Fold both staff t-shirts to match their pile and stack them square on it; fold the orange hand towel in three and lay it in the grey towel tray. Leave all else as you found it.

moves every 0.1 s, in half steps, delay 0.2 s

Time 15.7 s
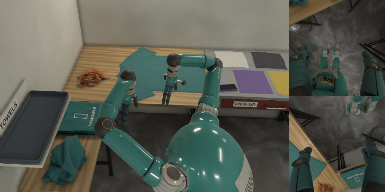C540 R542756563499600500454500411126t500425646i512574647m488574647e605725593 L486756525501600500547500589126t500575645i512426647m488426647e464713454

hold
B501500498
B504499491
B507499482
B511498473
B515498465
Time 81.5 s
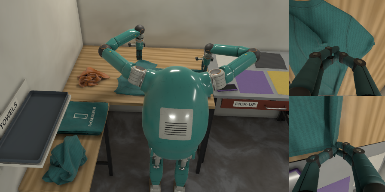C540 R620803702502593535505465593000t500492645i512504647m488505647e678736637 L496785704500600500507500600000t500501641i512498645m488503643e438742659

R499502483508500498500 L498510448500504500500t500507501
R498502482510500499500 L497510450500506500500i500495502m500489504
R498504482509500501500 L497512450
R499506483507500500500 L496518452497504501500
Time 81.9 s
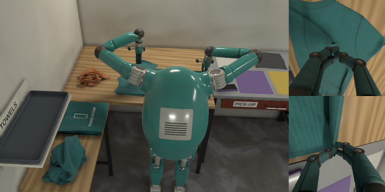C540 R619803698502591542505458590000t500492645i512504647m488505647e680736634 L496787692500600501511499599000t500501641i512498645m488504642e433741653

R501506484508500498500 L498524453497506501500
R500508486508500498500 L500528457500506500500
R500510486507500500500 L499530461500504500500
R499510487507500500500 L498530467500504500500
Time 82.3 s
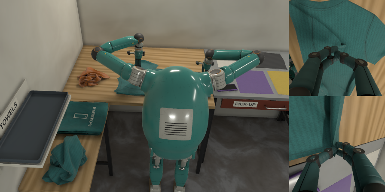C540 R619805695503588548505452588000t500492645i512504647m488505647e682737632 L496792681499600500515500599000t500502640i512494647m488504642e429741648

R499510490510500499500 L498530474498504499500
R498512492510500499500 L497532479498504499500
R500512493507500500500 L499534480500504500500
R500510493507500500500 L499534483500506500500i500501500e496500492
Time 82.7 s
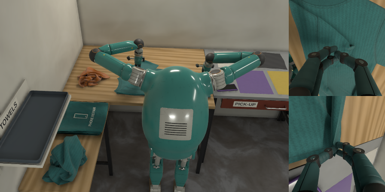C540 R619806693503585553505447585000t500492645i512504647m488505647e683739630 L495797676500600500517500599000t500502640i512494647m488504642e427741645

R499510494507500500500 L500534486
R499512494507500500500 L499534490500504500500
R499514494507500500500 L499534490500504500500
R499512497507500500500 L500532493500504500500
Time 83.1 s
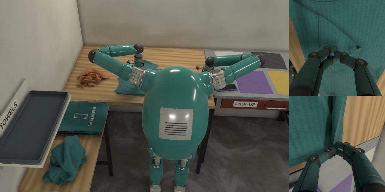C540 R619809692503582558505442582000t500492645i512504647m488505647e684741630 L495805672500600500520501598000t500502640i512494647m488504642e426742644

L501524496
R500504500 Li500501499
hold
hold
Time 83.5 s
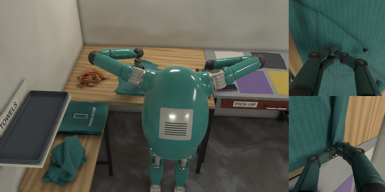C540 R619811691503579561505439579000t500492645i512504647m488505647e684742630 L495810671500600499522501597000t500502640i512495647m488504642e426744644

hold
hold
L502490518500498500500t500507503m500487506
L505478537500496500500t500515504i500492501m500479507
L509472549500496500500t500528504i500480501m500469507
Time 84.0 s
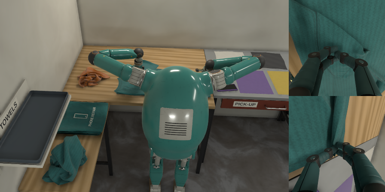C540 R619811691503579561505439579000t500492645i512504647m488505647e684742630 L495809674500600500521501598000t500502640i512495647m488504642e426745644

L508472553500496500500t500531503i500474500m500465506
L509472559500494500500t500525502m500474502
L511472563501494498500t500511500i500489499m500486499
L513474568503494499500t500504501i500496500m500494499
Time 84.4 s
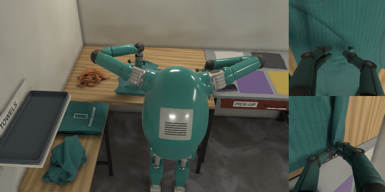C540 R619811691503579561505439579000t500492645i512504647m488505647e684742630 L497803686500600499518501598044t500533644i512471647m488471648e430746650

L510478572502492501500t500500501
L510486576500492500500t500499501m500500499
L510494579500494500500t500498501m500501500
L512498584502496501500t500498500i500501500m500501500e543506540
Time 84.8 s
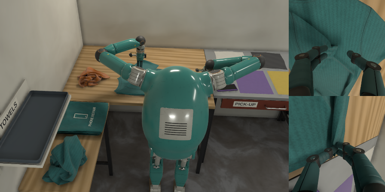C540 R619811691503579561505439579000t500492645i512504647m488505647e684742630 L499799699500600500513500599049t500534645i512469647m488468647e437748658

L512500587502496501500m500501500e547504541
L512502587502496501500t500499500
L513504585502496501500
L513504583503496499500m500501500
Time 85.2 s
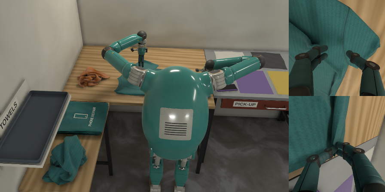C540 R619811691503579561505439579000t500492645i512504647m488505647e684743630 L502799720500600499510501600046t500532645i512470647m488469647e448750667

L510506579503496499500t500499501
L509506573502496501500t500499500
L506508567502496501500
L505514558
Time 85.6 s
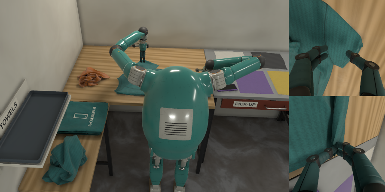C540 R619811691503579561505439579000t500492645i512504647m488505647e684742630 L504800735500600500507500600045t500532646i512470647m488469647e460751675

L505520551501498498500
L503530543500498500500
L503532535
L502522518
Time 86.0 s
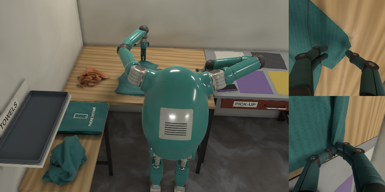C540 R619811691503579561505439579000t500492645i512504647m488505647e684742630 L505805746500600499505501600044t500531645i512470647m488469647e472752679

L501508506
hold
L500500500
hold
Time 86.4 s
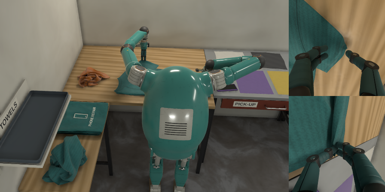C540 R619811691503579561505439579000t500492645i512504647m488505647e684742630 L505807749500600500505500600044t500531645i512470647m488469647e475753680

L501508498
L502516497
L503524495
L503526495
L503526495
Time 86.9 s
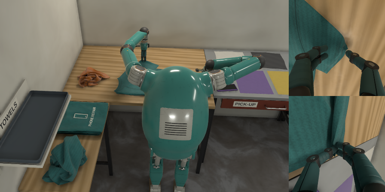C540 R619811691503579561505439579000t500492645i512504647m488505647e684742630 L505810748500600500505500600044t500531645i512470647m488469647e475754680

L503520495
L502512497
L500504500
hold
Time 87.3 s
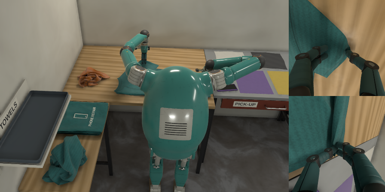C540 R619811691503579561505439579000t500492645i512504647m488505647e684742630 L506815747500600500505500600044t500531645i512470647m488469647e474756680

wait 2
L500502500
L500506500
L500508500
L500508500
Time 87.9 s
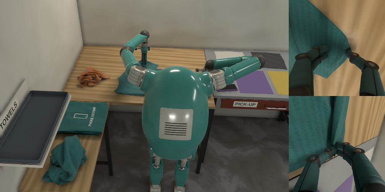C540 R619811691503579561505439579000t500492645i512504647m488505647e684742630 L506815747500600500505500600044t500531645i512470647m488469647e474757680

L500506500
L500508500
L500508500m500501499
R500500500 L500508500
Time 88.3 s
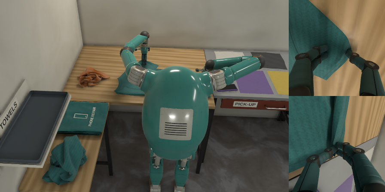C540 R619811691503579561505439579000t500492645i512504647m488505647e684742630 L506816747500600500505500600044t500531645i512470647m488469647e474757680

Lm500501500
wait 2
Lt500496500i500505500m500505500
hold
Lt500495500i500505500
Lt500496500i500505500m500504500
Lt500496500i500505500m500504500
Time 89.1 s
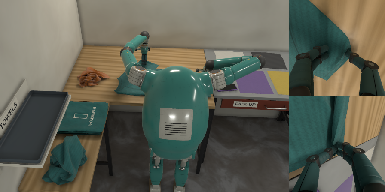C540 R619811691503579561505439579000t500492645i512504647m488505647e684742630 L506817747500600500505500600037t500528645i512473647m488473646e474757680

Lt500496500i500505500m500504500
Lt500496500i500505500m500504500
Lt500496500i500505500m500504500
Lt500496500i500505500m500504500
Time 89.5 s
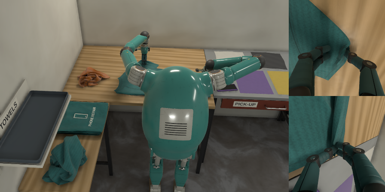C540 R619811691503579561505439579000t500492645i512504647m488505647e684742630 L506817747500600500505500600030t500524645i512477647m488476646e474757680

Lt500496500i500505500m500504500
Lt500496500i500505500m500504500
L498508499t500496500i500505500
Lt500496500i500505500m500504500
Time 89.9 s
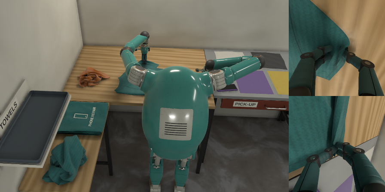C540 R619811691503579561505439579000t500492645i512504647m488505647e684742630 L506817747500600500505500600022t500520645i512482646m488481646e474757680

Lt500496500i500505500
Lt500496500i500505500m500504500
Lt500496501i500505500
Lt500496501i500505500m500503501
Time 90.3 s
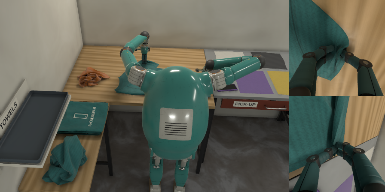C540 R619811691503579561505439579000t500492645i512504647m488505647e684742630 L506817747500600500505500600013t500516645i512486647m488484646e474757680

Lt500496501i500505500m500503501
Lt500495500i500505500m500504501
Lt500495500i500506500m500505500
Lt500494500i500506500m500505500
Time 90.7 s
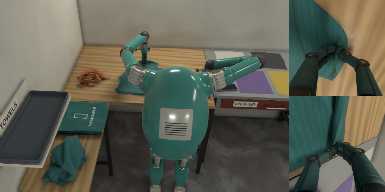C540 R619811691503579561505439579000t500492645i512504647m488505647e684742630 L506816747500600500505500600004t500511646i512491647m488488647e474757679

L499508502t500494500i500506500m500506500
Lt500499499i500502499m500506500
L498508499m500507499
Lt500497498i500505498m500503498
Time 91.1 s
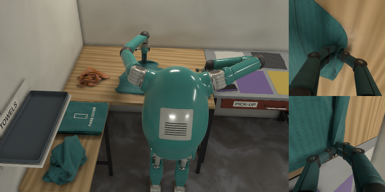C540 R619811691503579561505439579000t500492645i512504647m488505647e684742630 L506816747500600500505500600000t500509647i512492648m488491648e474757680

Lt500486495i500511496m500509496
Lt500477489i500518492m500515492
Lt500471484i500523488m500521489
hold
hold
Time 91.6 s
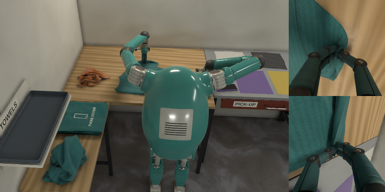C540 R619811691503579561505439579000t500492645i512504647m488505647e684742630 L506816747500600500505500600000t500507646i512493647m488493647e474757680

hold
hold
L498508499
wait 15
L493500500
L488492500
L484482499500496500500
L481476500500494500500
L479476503500490500500
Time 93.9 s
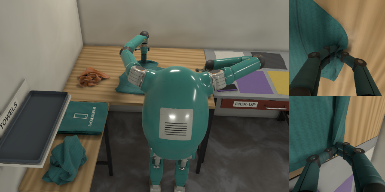C540 R619811691503579561505439579000t500492645i512504647m488505647e684742630 L504815747500600500504500600000t500507646i512493647m488493647e472756679

L479478503500486500500
L481480504500486500500
L482484505500490500500
L489490502
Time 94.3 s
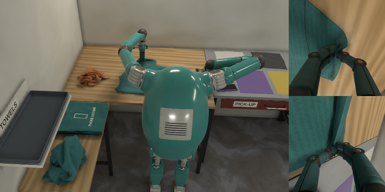C540 R619811691503579561505439579000t500492645i512504647m488505647e684742630 L501810747500600500497500600000t500507646i512493647m488493647e470754679

hold
hold
hold
hold
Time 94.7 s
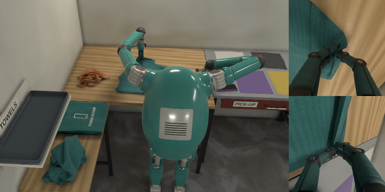C540 R619811691503579561505439579000t500492645i512505647m488505647e684742630 L499808748500600500494500600000t500507646i512493647m488493647e470753679

hold
L499502502500498500500
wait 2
L500488493506502502500
L501478484512502500500
L501472477514502500500
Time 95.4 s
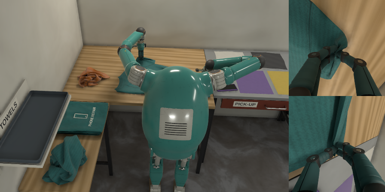C540 R619811692503579561505439579000t500492645i512505647m488505647e684742630 L499807747500600503494497600000t500507646i512493647m488493647e469753678

L502470475517504499500
L502470472517504499500
L501470469517504499500
L500470467517504499500
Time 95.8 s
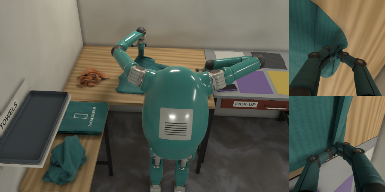C540 R619811691503579561505439579000t500492645i512504647m488505647e684742630 L499801741500599515496485599000t500507646i512493647m488493647e457751673

L498472463514504500500
L499472458514504500500
L498472456514504500500
L496476452514504500500
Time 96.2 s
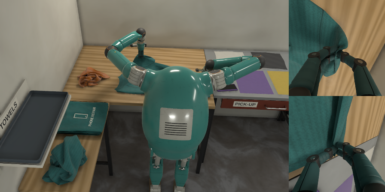C540 R619811691503579561505439579000t500492645i512504647m488505647e684742630 L499795735500597525499475597000t500507646i512493647m488493647e447748667

L498482448514504500500
L498488446512504500500
L496492445509504501500
L494492443509506501500
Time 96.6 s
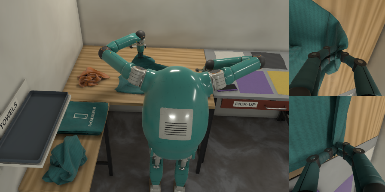C540 R619811691503579561505439579000t500492645i512504647m488505647e684742630 L499791722501593536502464593000t500507646i512493647m488493647e438746659

L495496442507506500500
L495500442504504501500
L496506445502504501500
L496514445501504503500
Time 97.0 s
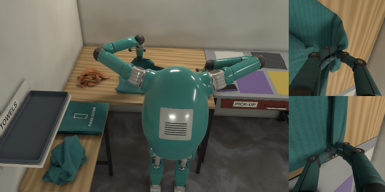C540 R619811691503579561505439579000t500492645i512504647m488505647e684742630 L498790711502591541505459591000t500507646i512493647m488493647e431743651

L495520446499504502500
L495522449499504502500
L496524452499504502500e485490476
L496526455497504501500e488490478
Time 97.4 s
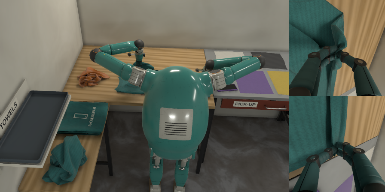C540 R619811691503579561505439579000t500492645i512504647m488505647e684742630 L497794700501591541509459591000t500507646i512493647m488494647e427741645

L495530456492504502500e489496483
L495532461491504503500e492502490
L497530465492504502500e492502490
L497530469490504501500e494504491
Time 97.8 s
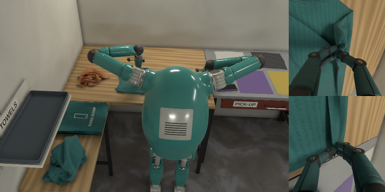C540 R619811691503579561505439579000t500492645i512504647m488505647e684742630 L496801689501593537512463592000t500507646i512493647m488494647e425740642

L496530473489504502500e498504496
L497526479486504503500
L498520484482504502500
L498518489482506502500
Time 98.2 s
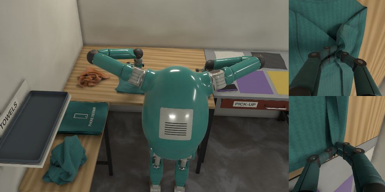C540 R619811691503579561505439579000t500492645i512504647m488505647e684743630 L495806684501595530515470594000t500507646i512493647m488494647e425741641

L498518489484506502500t500474484
L499510494490502501500
hold
L500500500
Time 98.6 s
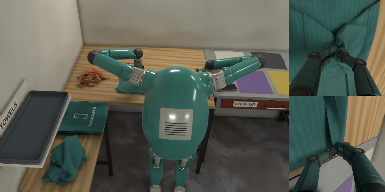C540 R619811691503579561505439579000t500492645i512504647m488505647e684742630 L495809682501598519518482597000t500507646i512493647m488494647e425743642

hold
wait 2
R500500500493500500500 L499500497497500501500
R502500501486500500500 L499500494493500500500
R501498503481500500500 L500502493490498501500
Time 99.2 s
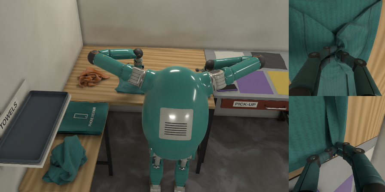C540 R619811691503581559505441580000t500492645i512504647m488505647e684742630 L495809681501598518518482597000t500507646i512493647m488494647e426743643

R499498502478500500500e491482513 L499502490489498502500
R499498502477500502500 L499500490487498501500
R500500500477500502500 L499500490488498500500
R500500500480500501500 L499502490490498501500
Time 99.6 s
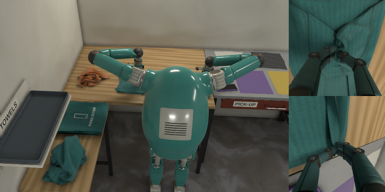C540 R619811691503588548505452588000t500492645i512504647m488505647e682739632 L495810680500599511517489598000t500507646i512493647m488494647e426743644

R499498502483500501500 L500500493492498502500
R499500502490500501500 L499500497
R500500500 L500500500498500499500
hold
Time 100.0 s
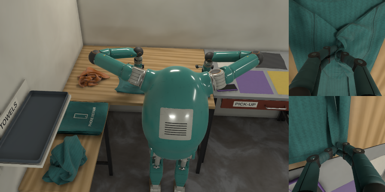C540 R619811691502594535505465594000t500492645i512504647m488505647e681738634 L495810678499600504516496599000t500507646i512493647m488493647e427744645

hold
hold
R502500501494500501500t500523486i500481489m500482490 L500502500t500475485i500521489m500518490
R501500503488500500500t500511493i500493494m500494495 L500502500499498502500t500488492i500509494m500507495
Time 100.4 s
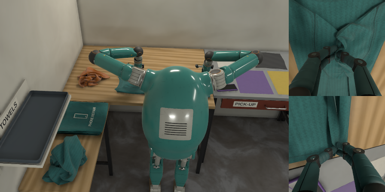C540 R619811691502594535505465594000t500492645i512504647m488505647e681738634 L495810678500600504516496599000t500507646i512493647m488493647e427744645

R499500504486500500500t500492499i500511499m500511499 L500502500497498501500t500510498i500490498m500489499
R499502504484500502500t500481501i500519500m500519500 Lt500521500i500482499m500480500
R499500504482500502500t500478502i500522501m500522501 L500500500498498499500t500524501i500477500m500478501
R499500504482500502500t500484501i500516501m500515501 L500500500i500483501m500484501
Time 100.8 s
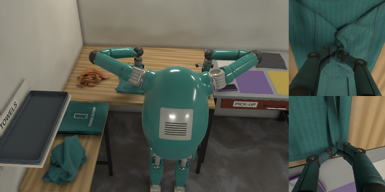C540 R619811691502597525505475597008t500487644i512512646m488512645e679738636 L494810678500600503515497599010t500514644i512487645m488486645e427744645

R499500504483500501500t500494500i500507500m500507500 L499502502497498501500t500507500i500492500m500493500
R501500503483500501500m500501500 L499502502497498501500t500501500i500498500m500499500
R501500503483500501500t500501500 Lt500499500
R499500504483500501500 L502502501498498499500
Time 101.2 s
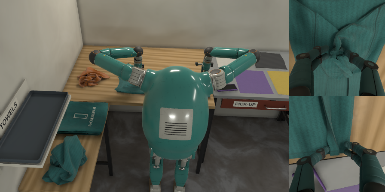C540 R619811692501599514505486599037t500472645i512526647m488526646e677739640 L494810678500600501514499599042t500530645i512471646m488471646e427744646

R499500504486500500500 Lt500499500
R501500503487498501500
L500500500
hold
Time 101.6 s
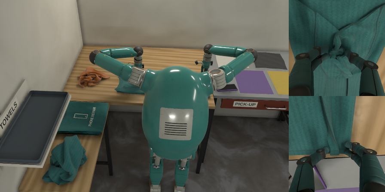C540 R619811692500600501505499600036t500473646i512526647m488526646e674740643 L495811678500600500512500599040t500529646i512471646m488472646e427745646

hold
hold
R498502492 L499500490
R498502482e504494493 L500502478
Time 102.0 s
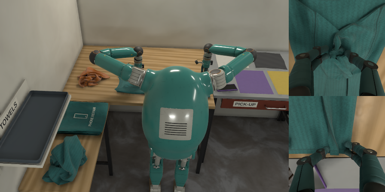C540 R619811692500600500504500600036t500473646i512526647m488526646e674740643 L495811678500600500513500599040t500529646i512471646m488472646e427745646

R498502474e507492490 L500502471
R499500473e508492488 L501502469
R498500470 L499502468
R498502467 L500502467497498501500
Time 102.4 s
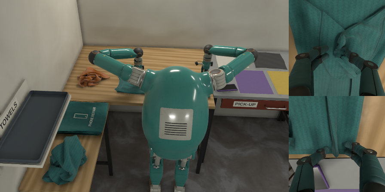C540 R618812687500600500505500600036t500473646i512526647m488526646e676738641 L495811673500600501513499599040t500529646i512471646m488472646e426744644

R496500462 L501500462494498501500
R497500457 L502500461490498501500
R496500455 L501498458487496501500
R496500455 L503496459486496500500
